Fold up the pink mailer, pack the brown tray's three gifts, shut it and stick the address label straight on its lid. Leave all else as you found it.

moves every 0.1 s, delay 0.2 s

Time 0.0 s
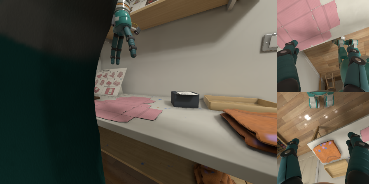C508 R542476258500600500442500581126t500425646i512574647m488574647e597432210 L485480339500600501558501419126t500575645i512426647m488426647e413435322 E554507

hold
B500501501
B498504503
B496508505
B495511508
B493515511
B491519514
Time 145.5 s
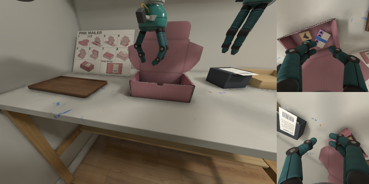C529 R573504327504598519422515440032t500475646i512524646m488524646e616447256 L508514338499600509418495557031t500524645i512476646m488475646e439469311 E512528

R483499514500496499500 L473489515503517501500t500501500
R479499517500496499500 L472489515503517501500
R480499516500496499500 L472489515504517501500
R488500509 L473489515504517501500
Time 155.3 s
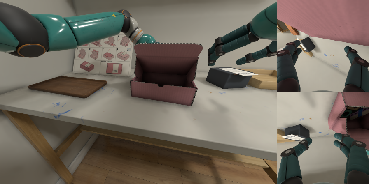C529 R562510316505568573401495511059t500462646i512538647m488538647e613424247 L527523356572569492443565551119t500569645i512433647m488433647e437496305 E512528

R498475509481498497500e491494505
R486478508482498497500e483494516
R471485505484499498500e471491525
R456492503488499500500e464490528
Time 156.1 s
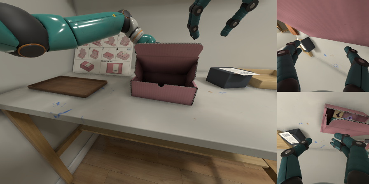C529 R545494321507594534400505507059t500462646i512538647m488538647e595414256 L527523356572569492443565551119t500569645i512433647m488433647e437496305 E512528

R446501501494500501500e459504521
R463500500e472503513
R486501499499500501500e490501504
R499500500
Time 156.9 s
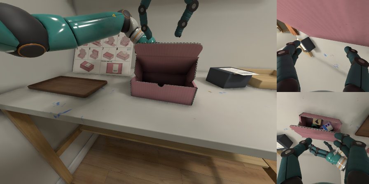C529 R517494321505597524400504507059t500462646i512538647m488538647e574415268 L527523356572569492443565551119t500569645i512433647m488433647e437496305 E512528

R501510495499505501500 L505502486503506504500
R501511495499506501500 L504503486503506504500
R499516491497504501500 L504503489504505506500
R496524486495502501500i500499500 L503506492506503508500
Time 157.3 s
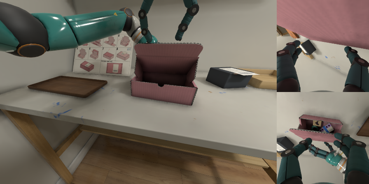C529 R517497320506597523401503512059t500462646i512538647m488538647e573415269 L528524352569572490444561555119t500569645i512433647m488433647e437496305 E512528

R495529484493501502500e498511508 L502507495507502510500
R495532484492500502500e498513509 L501508497507501511500
R496533486492500502500i500499500e498517511 L501507498508501511500
R497534489493500502500e498520512 L501508499508502511500
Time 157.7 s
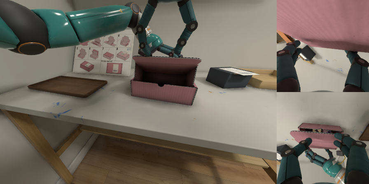C529 R516506314505599516401502516059t500462646i512538647m488538647e573419271 L529526348560580493440550563119t500569645i512433647m488433647e438495306 E512528

R498534492493500502500e499520511 L501508499508502511500
R498533494494500502500 L501508499507501511500
R498529494495500501500 L500507499505501508500
R498523496 L500506499503500505500
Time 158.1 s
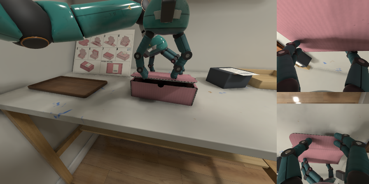C529 R514521309501600505401501516059t500462646i512537647m488537647e572427276 L530530348546589502435532569119t500569645i512432647m488433647e441491307 E512528

R499522497499500501500
R500525497m500501500 Li500503501
R501525500 L501502499498500498500
R501521504e496512505 L500498499496500494500i500504501
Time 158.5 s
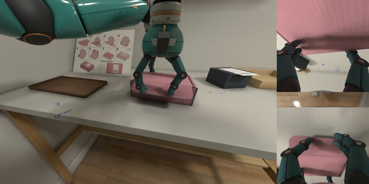C529 R513531307500600500401500515059t500461646i512537647m488537647e571434279 L529531348539592506433523571120t500569645i512430646m488433647e443490307 E512528

R502509506t500499500e497504502 L500493501494500490500
R502497507 L500490501491499487500i500501500
R503488509 L499489501490498486500i500499500
R503482511 L499490501490498485500t500497501
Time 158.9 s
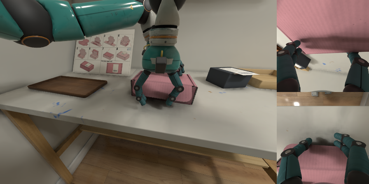C529 R513539307500600499401500515059t500462646i512537647m488538647e570438281 L529530348546589501435533569120t500570645i512433647m488433647e441491307 E512528

R503479513502500500500 L499494500492498489500
R503479514 L500498498t500495502
R504480516504500499500 Lt500494502
R505482517506500498500 Lt500494502
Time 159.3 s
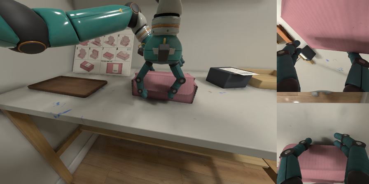C529 R514534309500600499401500515059t500461645i512537647m488538647e571436280 L529526349561579492442552563122t500572644i512433647m488433647e438495306 E512528

R505488517508500498500 Lt500494502
R505494517510500498500e495489497
R503497512507500498500 L500500499t500495501
Lt500496501
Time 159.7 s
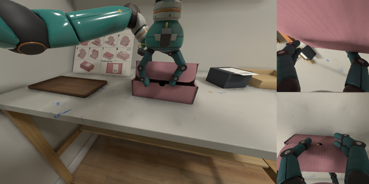C529 R516527316502600507401501515060t500461645i512537647m488537647e572433279 L529525349563577491443554562119t500569645i512432647m488433647e438495306 E512528

hold
R500498502501500500500t500501500
Rm500501500 Lt500498501
hold
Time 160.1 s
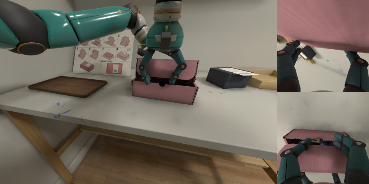C529 R517527319504599513401502515060t500461645i512537647m488537647e570431278 L529526349563577491443554562117t500567646i512432647m488433647e438495305 E512528

R502499504 L502503498503499505500t500499500
R504498506501498500500 L503507497507499511500
R504498505 L502509496508499512500
R501497503502499500500 L501512496507500511500t500501500i500504502
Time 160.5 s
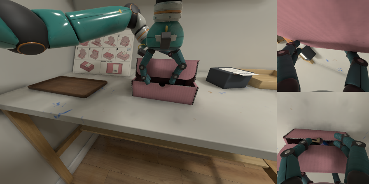C529 R517527319504599513401502515059t500461645i512537647m488537647e571431278 L529526349561579493441551563117t500567646i512432646m488433647e438494306 E512528

R500498501503500500500 L501510498506501510500i500506502
R500498501503500499500 L500509499505501509500t500501500i500508503
R500497499 L500509499505500507500t500501500i500509503
R499496496 L500509499505500507500t500502499i500511503
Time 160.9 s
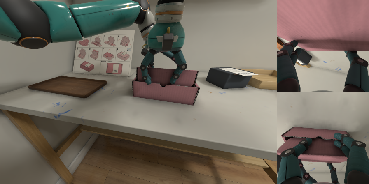C529 R518527319504599515401502514059t500462646i512537647m488538647e571431278 L530528348549587500435536567120t500567646i512427645m488433647e441491307 E512528

R498492493503500500500 L500509499504500506500i500512504
R497488490504500499500 L500509500503499505500i500513504
R497483489507500498500m500499500 L499509500i500512503
R497479491511500497500 L499510500501499502500i500511503
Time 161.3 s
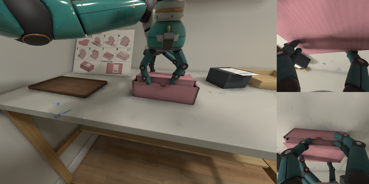C529 R518527318505599517401502514059t500462646i512537647m488538647e571428277 L530530348543590504434528570121t500568646i512428645m488433647e442490307 E512528

R498484494509500497500e492480490 L499510500i500511503
Re494490495 L499507500i500511503
Lt500499501
hold
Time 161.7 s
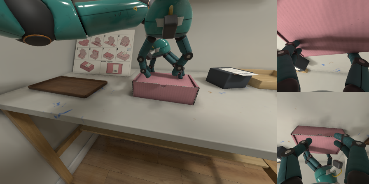C529 R516518314508595530401504514059t500462645i512537647m488538647e568420273 L530532348540591506433525570120t500570645i512431646m488433647e443490307 E512528

Lt500498501i500512503
hold
R508498499502500500500 L499504500t500497501
R528496495506500498500 L499497500i500513503
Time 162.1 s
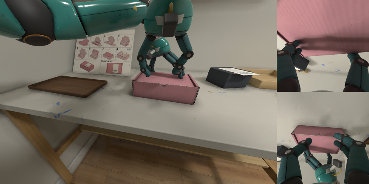C529 R516518314509595530401504514059t500462645i512537647m488538647e568419273 L530532348540591506433525570121t500570645i512431646m488433647e443490307 E512528

R546494492510500497500 L500487501502500503500t500497501
R552493490512500497500 L502475505504500507500
R552493489512501497500e545498479 L503468505504499510500t500494500i500504499m500507500
R551494491512502498500 L503467500501497513500t500489499i500506498m500512500
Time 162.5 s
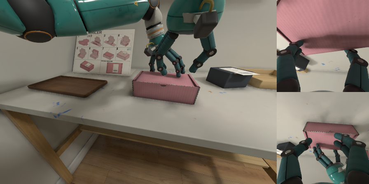C529 R530516312511591540401506515059t500462645i512537647m488538647e575415268 L530528348537593507432522570113t500568646i512442649m488433647e443489308 E512528

R550496494511503501500t500507500i500493500m500493500 L504469496498494514500i500505498m500512500
R547497499510505507500t500512500i500488500m500488500e559520468 L505471493495492514500t500492500i500508499m500511500
R544499502509507511500t500512500i500488500m500488500e561528463 L504474491493491514500t500493500i500510499m500512500
R538500506508508513500i500493500 L504474491493491514500t500493500i500511500m500512500
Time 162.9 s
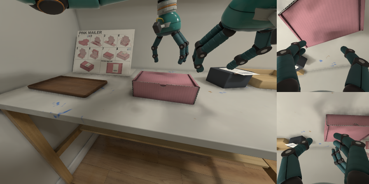C529 R552513309512583555402502519052t500465646i512534647m488535647e596416258 L531514348519598509425508566093t500557645i512449647m488445647e454476309 E512528

R532501507506509515500t500507498i500494499m500494499 L503479492494492512500t500493500i500512500m500512500
R529501509506509516500t500502500i500498500m500498500 L501488495t500492500i500512500m500512500
R528502509506508516500t500505499i500496499m500496499 L500497498t500492500i500512500m500512500
R527502508505508515500t500516495i500488497m500488497 Lt500491500i500512500m500512500
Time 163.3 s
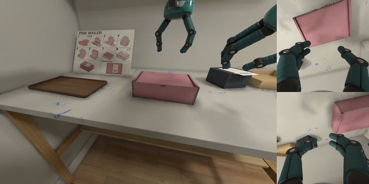C529 R568513311503578563407479530030t500476645i512524646m488524646e618427242 L532505344500600500417500556071t500549646i512462647m488459647e469463306 E512528

R528501508505508515500t500501500i500499500m500499500 Lt500491500i500511500m500512500
R528501508506508516500t500496502i500501501m500501501 Lt500488500i500505500m500507500
R529501508506508516500i500504502 Lt500488500i500504500m500505500
R528501508505508516500 Lt500488500m500504500
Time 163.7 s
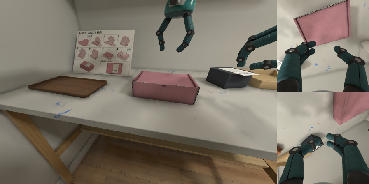C529 R578514314495573568417459537014t500486643i512517645m488517645e628435228 L532505344500600500417500556049t500539646i512474647m488472647e470463305 E512528

R527501509505508516500 Lt500491498i500509498m500508498
R527502509506508516500 Lt500498500i500501500m500502500
R528502508506508516500 Lt500494499i500503499m500504499
R528502508505509515500 Lt500499501i500497501m500498501
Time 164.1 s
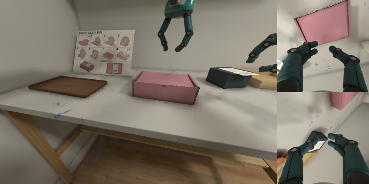C529 R592514319486564576437435543026t500478646i512521647m488521646e632441218 L532505344500600500417500556027t500524645i512481646m488480646e470463306 E512528

R527502508505508515500
R523502506505507513500
R520502505504506511500
R518501505503506510500
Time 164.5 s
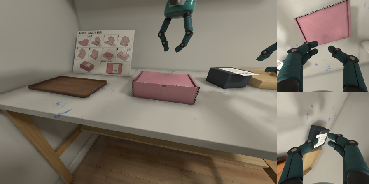C529 R603515322482554583459420543026t500478646i512521647m488521646e634446213 L532505344500600500417500556027t500523646i512479647m488479647e470463306 E512528

R516501505503505510500
R515501505503504509500
R515501505503505509500
R515501505503505509500
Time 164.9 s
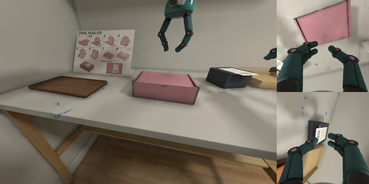C529 R611515324482547587475413542026t500478646i512521647m488521646e635451210 L532505344500600500417500556028t500523646i512479647m488478647e470463306 E512528

R515501505503505509500
R516501505504505509500
R513500504503504508500
R508500502
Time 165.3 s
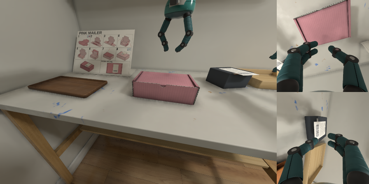C529 R617516326482541589488409540026t500478646i512521647m488521646e637460207 L532505344500600500417500556028t500523646i512479647m488478647e470463306 E512528

R502499501501501501500
hold
hold
R494512504504494502500t500501500i500499500
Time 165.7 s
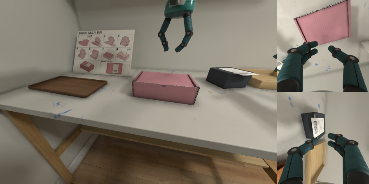C529 R621516327483537591496407537026t500478646i512521647m488521646e637465205 L532505344500600500417500556028t500523646i512479647m488478647e470463305 E512528

R490525507507489504500t500504499i500497499m500497500
R492532507508489505500t500502500i500498500m500499500e488579498
R492527509509489505500t500503499i500497499m500498499e482572504
R493520512506492503500t500502500i500498500m500498500
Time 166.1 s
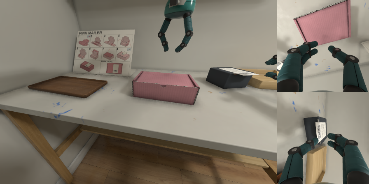C529 R618523329472531591496405531022t500480645i512520646m488520646e636479205 L532505344500600500417500556028t500523646i512479647m488478647e470463306 E512528

R495508516i500499500m500499500
R497501518t500504499i500497500m500497500
R498502517t500500501i500500501m500501500
R499501511t500503499i500498499m500498499
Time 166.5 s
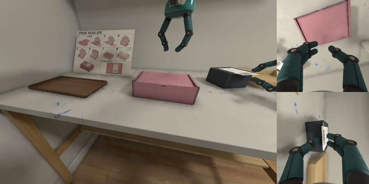C529 R615529335463523590497403524018t500483645i512518646m488518646e631500209 L532505344500600501417500556028t500523646i512479647m488478647e470463305 E512528

Rt500499500i500499500m500500501
Rt500499500
Rt500501501i500498501m500499501
Rt500503501i500496500m500495500
Rt500504500i500495500m500494499
